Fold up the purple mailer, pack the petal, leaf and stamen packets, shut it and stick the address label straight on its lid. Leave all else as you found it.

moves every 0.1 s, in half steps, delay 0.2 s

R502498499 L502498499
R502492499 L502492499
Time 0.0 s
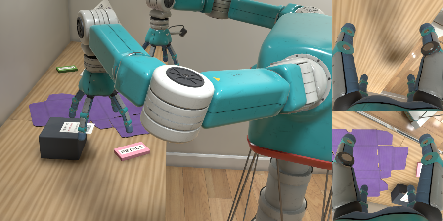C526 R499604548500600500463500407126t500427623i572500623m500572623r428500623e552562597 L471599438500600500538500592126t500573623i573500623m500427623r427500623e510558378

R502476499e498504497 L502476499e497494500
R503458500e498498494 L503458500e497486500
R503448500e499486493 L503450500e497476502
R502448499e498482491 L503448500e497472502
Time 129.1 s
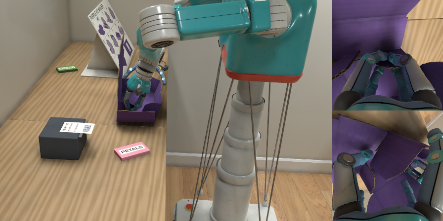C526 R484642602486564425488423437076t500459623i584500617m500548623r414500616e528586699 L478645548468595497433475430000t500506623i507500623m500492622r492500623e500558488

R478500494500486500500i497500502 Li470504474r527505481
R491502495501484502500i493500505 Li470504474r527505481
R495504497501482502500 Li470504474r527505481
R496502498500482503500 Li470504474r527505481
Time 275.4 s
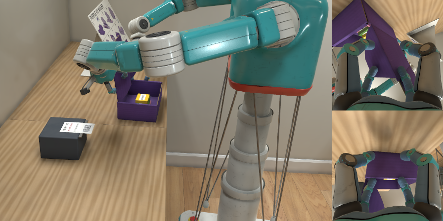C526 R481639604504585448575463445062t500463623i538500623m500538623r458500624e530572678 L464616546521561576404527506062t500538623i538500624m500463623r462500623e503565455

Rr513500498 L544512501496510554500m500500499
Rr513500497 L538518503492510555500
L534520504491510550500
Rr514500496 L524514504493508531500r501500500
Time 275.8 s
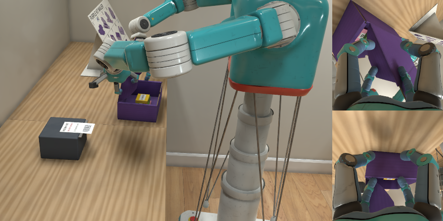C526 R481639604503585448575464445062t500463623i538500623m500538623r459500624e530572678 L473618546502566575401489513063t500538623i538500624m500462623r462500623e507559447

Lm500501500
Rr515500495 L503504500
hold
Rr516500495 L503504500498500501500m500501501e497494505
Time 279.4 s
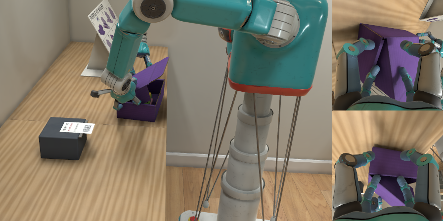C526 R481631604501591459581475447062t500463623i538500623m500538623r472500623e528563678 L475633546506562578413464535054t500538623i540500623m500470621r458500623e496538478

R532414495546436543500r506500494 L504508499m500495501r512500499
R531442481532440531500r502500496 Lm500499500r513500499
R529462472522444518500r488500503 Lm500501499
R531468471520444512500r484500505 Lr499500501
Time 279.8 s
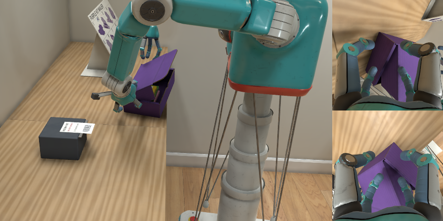C526 R487614603485598487598513485062t500463623i538500623m500538623r480500618e525546675 L476636546506563578414464536064t500538623i538500623m500460624r465500622e496539478

R529468469520446512500r485500504 Lm500501500r496500501
R530468467521446511500r491500502 L502496499r495500501
R530470464521446511500
R530470464520448510500
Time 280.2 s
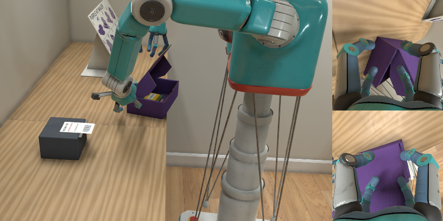C526 R493608597480598495594521528061t500463623i538500623m500537623r464500623e521540668 L476635546506563577414464536063t500538623i538500623m500462623r464500623e496539478

R529476447520454510500e475470436
R530484415518462514500e465474400
R527496392514474514500
R522506386506490513500r499500500
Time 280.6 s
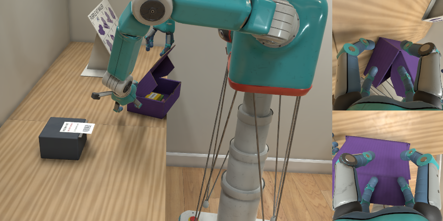C526 R499603584472596501576522561061t500463623i538500623m500537623r463500623e516534653 L476635546506563577414464536062t500538623i538500623m500462623r463500623e496539478

R517508402501498512500
R513506423500500510500
R509504453
R505500481
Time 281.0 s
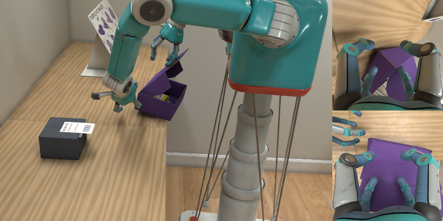C526 R503605563464593503571525566061t500463623i538500623m500537623r463500623e511535630 L476635546506563577414464536062t500538623i538500623m500462623r463500623e496539478

R502498499498500501500
hold
hold
hold
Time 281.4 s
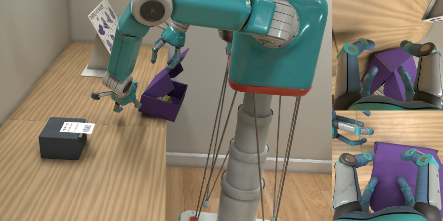C526 R503605561462593503571527566061t500463623i538500623m500537623r462500623e511535627 L476635546506563577414464536062t500538623i538500623m500462623r463500623e496539478

R503498500
R504498499 L503498500
hold
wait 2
R493498501501500494500
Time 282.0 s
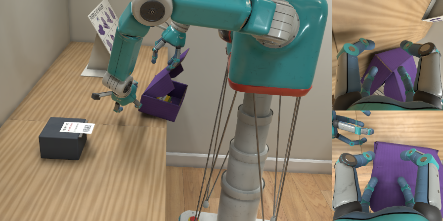C526 R503605561463593503571527566061t500463623i538500623m500537623r462500623e511535627 L476635546506563577414464536062t500538623i538500623m500462623r463500623e496539478

R484500500500500490500
R477502500500500487500
R474502500500500484500
R476502499499500486500
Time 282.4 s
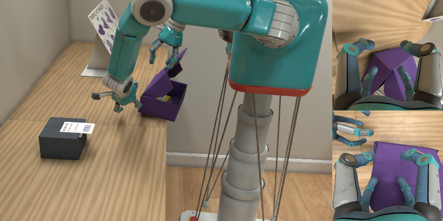C526 R500606561469595503572522566061t500463623i538500623m500537623r462500623e511537629 L476635546506563577414464536062t500538623i538500623m500462623r463500623e496539478

R477502500500500487500
R480502500500500487500
R482502499500500490500
R479492499
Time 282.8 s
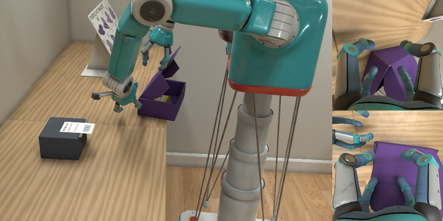C526 R495607561479598503574514566061t500463623i538500623m500537623r462500623e510540630 L476635546506563577414464536062t500538623i538500623m500462623r463500623e496539478

R477480500500500503500
R479466512
R480458520
R488470517
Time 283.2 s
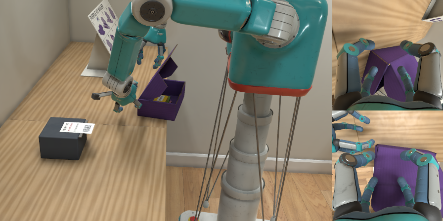C526 R490603561480598502574513566061t500463623i538500623m500537623r462500623e510538631 L476635546506563577414463536062t500538623i538500623m500462623r463500623e496539478

hold
hold
hold
R497500525492500499500 L507482512e502492496
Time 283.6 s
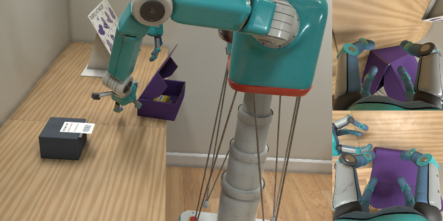C526 R488600564480598502574514566061t500463623i538500623m500537623r462500623e511537633 L476636546506563577414464536062t500538623i538500623m500462623r463500623e496539478

R489504554480498498500 L511466524e504486489
R489512583472504497500 L516462536
R491520599471514495500 L517470540
R499530602481534495500e539522612 L513484533
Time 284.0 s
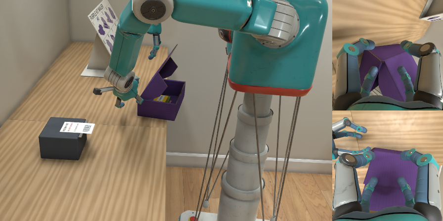C526 R486601574481598490575521563061t500463623i538500623m500537623r462500623e513540649 L478630550506563577414463536062t500538623i538500623m500462623r463500623e496536477

R508536601492552493500 L508500519
R513540594498560494500 L503510508
R516544594499562496500 L501514502
R520548594493568495500 L503514500
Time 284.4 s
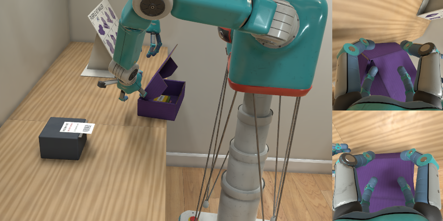C526 R487609596481597487592522532061t500463623i538500623m500537623r462500623e521544669 L479630555506563577414464536062t500538623i538500623m500462623r463500623e496536479

R524550585487574493500 L503510500
R535552561470580485500 L503506500
R544554534457584478500e562540563
R549550507448582470500
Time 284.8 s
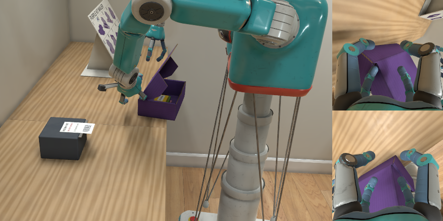C526 R492621613481597486596515476061t500463623i538500623m500537623r462500623e533552684 L479632555506563578414464536061t500538623i538500623m500464623r463500623e496539479

R551546490445576462500 Lm500497501
R542536485453560466500
R531526488466542473500 L500502500500500503500
R517512492483522485500 Lm500496501
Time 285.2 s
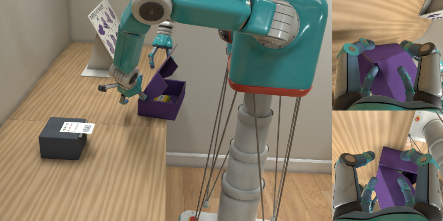C526 R502631613489590457567475430061t500463623i538500623m500537623r462500623e545561694 L479632555506563577414464536060t500538623i538500623m500464623r463500623e496539479

R506502498493508495500
Lm500496501
Lm500495501
R500500500
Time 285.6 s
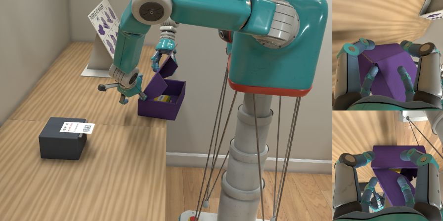C526 R504633612491586450558464427061t500463623i538500623m500537623r462500623e547564695 L479632555506563577414464536061t500538623i538500623m500464623r463500623e496539479

R498508491
R498518484 Lm500495502
R499522486
R499522493m500501500 Lm500494502
R501520494
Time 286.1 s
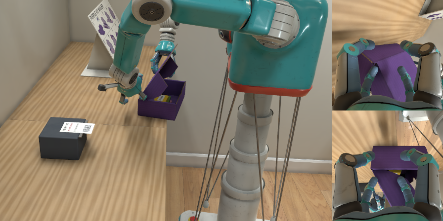C526 R504636610491586451558465427061t500463623i538500623m500537623r463500623e546566693 L479632555506563578414464536061t500538623i538500623m500463623r463500623e496539479

R501518494r497500501
R503514495r496500502
Rr495500503
Lm500493501
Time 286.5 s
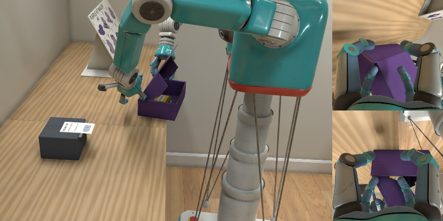C526 R503639609489586450558465427062t500463623i538500623m500538623r465500621e546568693 L479632555506563577414463536061t500538623i538500623m500463623r463500623e496539479

Rr494500503
R502512496r493500503
R499512496r493500504 L497504500m500492501
R492512496r492500504 L493504501
R483512495503496495500r491500504 L486504498500498500500
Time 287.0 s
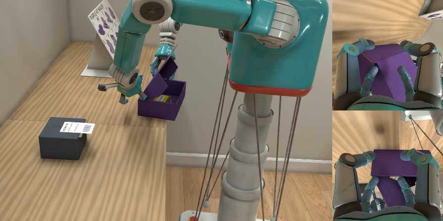C526 R503639609489586449558465427062t500463623i538500623m500538623r465500621e546568693 L479632555506563577414463536061t500538623i538500623m500463623r463500623e496539480

R473514495m500500501r490500504e475504481 L478504497
R466514496505496496500r488500504e473504478 L472504497498496501500
R461516495505496496500r486500504e471508477 L465506494e497512500
R455512495505494496500m500494500r487500502 L462506494500496503500e498518497
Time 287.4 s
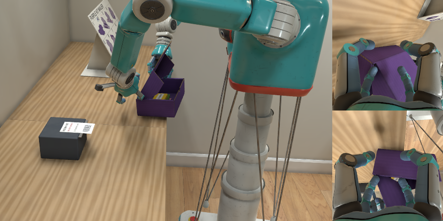C526 R498639610490586449560464428067t500463623i538500623m500543623r466500623e543568691 L475632555505563578414464535064t500538623i538500623m500460623r463500623e495538482

R453504496m500493500r495500500 L461504495501496502500m500500501e498514501
R454498500503496500500m500492499r504500498 L463500496501496502500m500503500
R457496501501496502500m500493499r507500498 L466496499500496500500m500505499
R459498499500496500500r506500498 L466498496498496501500
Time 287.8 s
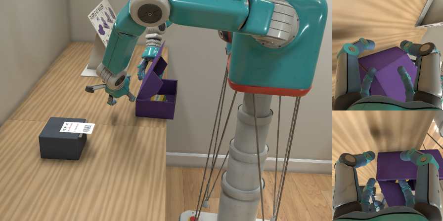C526 R489641609493587450562464430063t500463623i538500623m500539624r456500625e538570686 L467633554503563578413463533067t500538623i538500623m500458624r463500623e495541482

R459498499500496500500r504500499 L466496496500496503500m500503499
R462498500 L470496498500496500500
R466498499501498502500r503500499 L473498495500496500500m500501500e497516502
R473498501m500498500r503500499 L478498497e498518494
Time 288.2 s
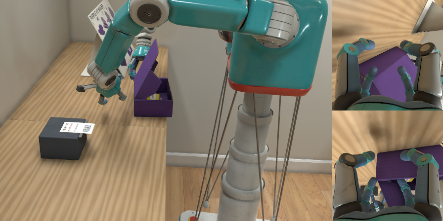C526 R480641609495586450564464432060t500463623i538500623m500536623r460500623e533572682 L459633554500563578412463530063t500538623i538500623m500462623r463500623e494542485

R479496499500498500500m500499500r503500499 L483498498500498500500
R489496499r503500500 L492496499
hold
Rm500500499
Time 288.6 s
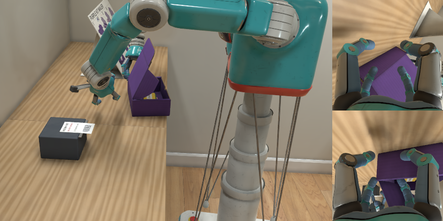C526 R475641609496587450565464433060t500463623i538500623m500536623r462500623e531573679 L455633553499563578412463529062t500538623i538500623m500462623r463500623e494544485

hold
Rm500501500
hold
hold
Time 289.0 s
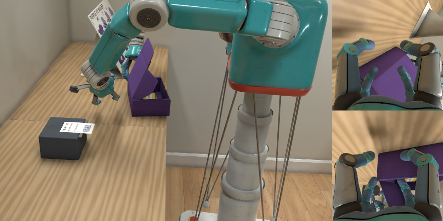C526 R475641609496587450565464432060t500463623i538500623m500536623r463500623e531573679 L455633553499563578412463529062t500538623i538500623m500462623r463500623e494544485

hold
Rm500501500 L524484489495490491500
L550468476492480481500
L568456467490472475500
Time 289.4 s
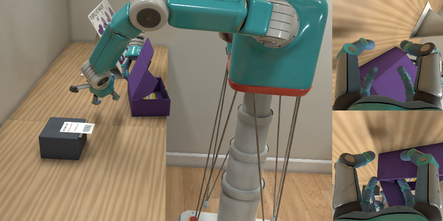C526 R475641609496587450565464432061t500463623i538500623m500537623r463500623e531573679 L457632552499564577410466527062t500538623i538500623m500462623r463500623e495542484

Rr501500500 L580452463488468469500
L584448462487466467500
L587446462487464467500
Rr500500499 L587448462488464469500
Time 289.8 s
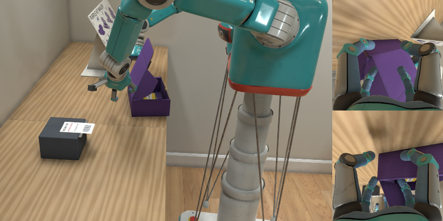C526 R475641609496587450565464432062t500463623i538500623m500538623r463500623e531573679 L473622544496571570401489506062t500538623i538500623m500462623r463500623e500524475

L587450468486462473500e543446448
L581458490479466483500e535480432
Rr499500500 L577466511474470493500e517516438
Rr499500501 L572474530466474502500e492520496
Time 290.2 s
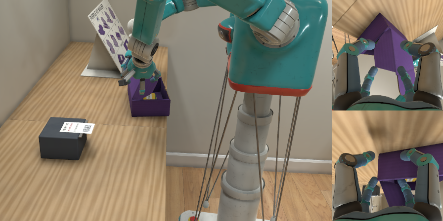C526 R475641609496587450565464432062t500463623i538500623m500538623r463500622e531573679 L492612538492579560403506478062t500538623i538500623m500462623r463500623e509514463

L560480560458476518500e465498591
L552492586452478523500e454492671
L541506600455476520500e472492710
L528524597463470508500e496508699
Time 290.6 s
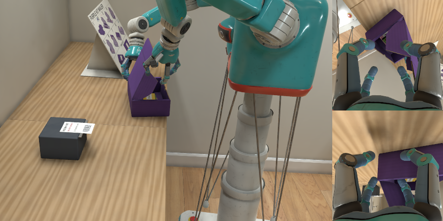C526 R475641609496587450565464432062t500463623i538500623m500538623r462500623e531572679 L505609549475592531408488462062t500538623i538500623m500462623r463500623e503515479

L515542590476462496500e501538654
L501556586489456486500e497560606
L488564578498452478500e494580576
Rm500499500 L484564571501452479500
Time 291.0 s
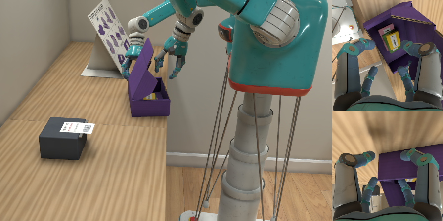C526 R475641609495587450565464432063t500463623i538500623m500539623r462500623e531572679 L508618569472596504422480441062t500538623i538500623m500462623r463500623e503522514

L486554557502458483500
L491536540501470489500
Rm500498499 L496516521501484494500
hold
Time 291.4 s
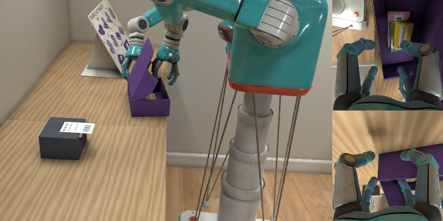C526 R475641609495587450565464432062t500463623i538500623m500538623r462500623e531572679 L505630581485599497442489420062t500538623i538500623m500462623r463500623e502537524

hold
L502510493
Rm500499500 L505524491
L505532493
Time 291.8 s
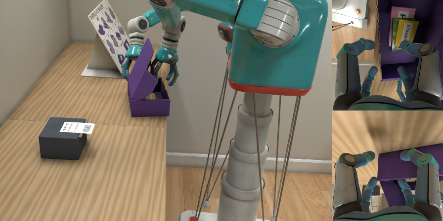C526 R475641609495587450565464432062t500463623i538500623m500538623r462500623e531572679 L505632582486599497443490418062t500538623i538500623m500462623r463500623e502539524

L502530496
L496522498
L492512499
R497498500500502500500 L490504497500502500500
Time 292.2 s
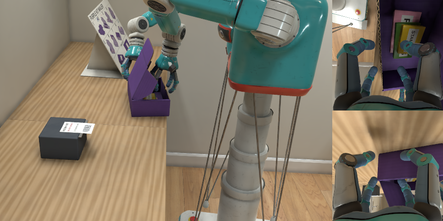C526 R475641609496587450565464432062t500463623i538500623m500538623r462500623e531572679 L505638581486599497443490418062t500538623i538500623m500462623r463500623e502543525

R492498499 L489500496500504500500
R484498500501504502500 L483498495500504500500
R479498499501506502500 L477498493500504500500
R477498500500508500500 L471498492500506500500
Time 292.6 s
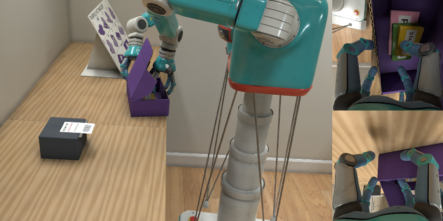C526 R473641609494587450563465431062t500463623i538500623m500538623r462500623e530573678 L502639580486599498441490420062t500538623i538500623m500462623r463500623e501544524

R477498500500508500500m500498500 L471498492500508500500
R477496500500508500500 L471496492500508500500
R479496499500506500500 L472496494500508500500
R483498498500506500500 L476498496500506500500
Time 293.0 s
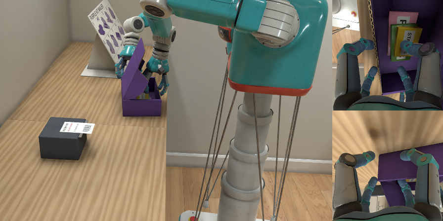C526 R468641609492586450559464428062t500463623i538500623m500538623r462500623e528573675 L496639579486599498437490423062t500538623i538500623m500462623r463500623e500545521

R487498500 L483498495500504500500
R493498501501502502500 L492496496
hold
hold
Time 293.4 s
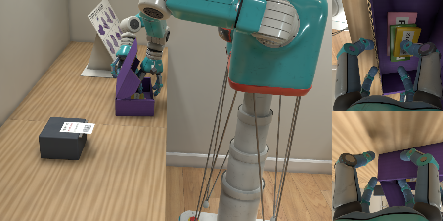C526 R464641609490587451557464426062t500463623i538500623m500538623r462500623e527573674 L492639578487599499434490425062t500538623i538500623m500462623r463500623e499546519

hold
L501482502501496502500
L502468503501492502500
L497464500
L489474496
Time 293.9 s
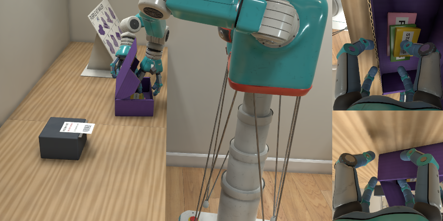C526 R464641609490587451557465426062t500463623i538500623m500538623r462500623e527573674 L492637578486599499436490424062t500538623i538500623m500462623r463500623e499543518

L489492496
L496510498
L502520499
L502520499
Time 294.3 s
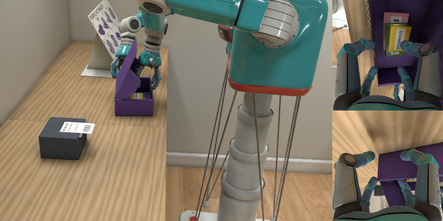C526 R464641609490587451557465426062t500463623i538500623m500538623r462500623e527573674 L490634577486599499437490423062t500538623i538500623m500462623r463500623e499543517

R502498499 L502518499
L502518499i500500501
hold
Li500500502m500500501
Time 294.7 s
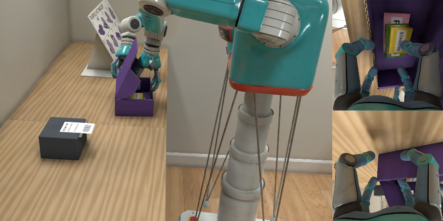C526 R465640609490587451557465426061t500463623i538500623m500537623r462500623e527573674 L490635578487599499437491423062t500538623i538500622m500462622r463500623e499543517

R500496500m500501500r501500499
R500484500 Lm500500502
R501472502500498500500
R507474505500488500500r501500500
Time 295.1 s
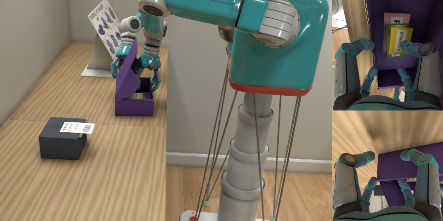C526 R465640609490587451557465426061t500463623i538500623m500537623r462500623e527573674 L490635578487599499437491423062t500538623i538500622m500462622r463500623e499544517

R513488507500480500500 Li500500503
R509496505500478500500
R504498502500478500500m500502500
R502498499500476500500 Li500500502
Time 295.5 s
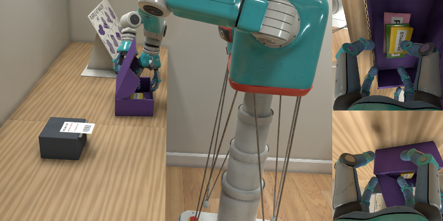C526 R467636610496587450566465433061t500463623i538500623m500537623r463500623e527572675 L490635578487599499437491423062t500538623i538500623m500462623r463500623e499543517

R502500499500478500500
R502500499499478498500r499500500
R502500499499480498500
R500500497500488500500r498500501
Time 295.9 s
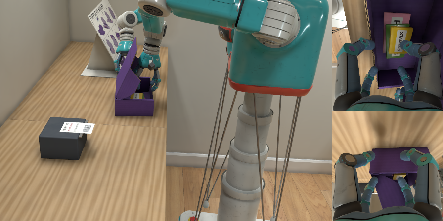C526 R467637610504587450576465445062t500463623i538500623m500538623r464500623e526573672 L490635578487599499437491423062t500538623i538500623m500462623r463500623e499543517

Rm500499500
R502498496500498500500r497500501
Rr496500501
R501498494500498500500
R499500493500494500500r495500501
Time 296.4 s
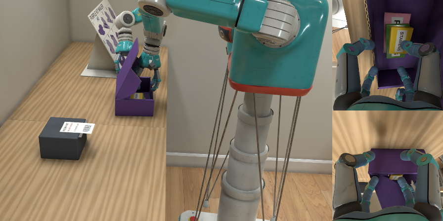C526 R467637610507587450579465450062t500463623i538500623m500538623r465500623e525573671 L490635578488599499437491423062t500538623i538500623m500462623r463500623e499543517

R500500490500488500500
R500502490500484500500r494500501
R500502487499484498500r493500501
R502510486499488498500r492500501
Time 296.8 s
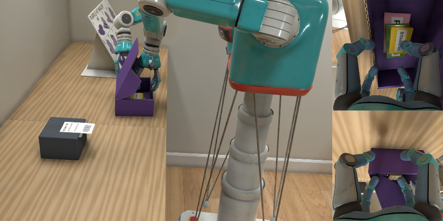C526 R467637610510587451582465455062t500463623i538500623m500538623r466500623e524573669 L490635578488599499437491423062t500538623i538500623m500462623r463500623e499543517

R504518486r490500502
R505522491
R504524492r491500502 Lm500498501
R504524492r491500502
